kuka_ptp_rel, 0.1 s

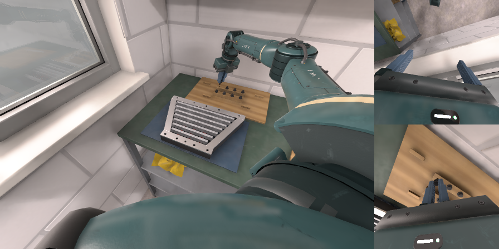R joints 87 56 -95 38 -85 72 -2, 563 -593 72, 20 -6 -98, -27 -96 0, 10. L joints 134 48 -108 105 122 -98 55, 399 213 311, 0 0 -100, 0 100 0, 110. Torso joints 394. Base. Head -35 47. Camera 95 -46 471, 56 -39 -73, -57 -82 0

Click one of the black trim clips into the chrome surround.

R: PTP_REL {A1 1.91, A2 2.55, A3 -0.36, A4 7.34, A5 -1.75, A6 1.10, A7 4.95}
R: GRIP(0.2)
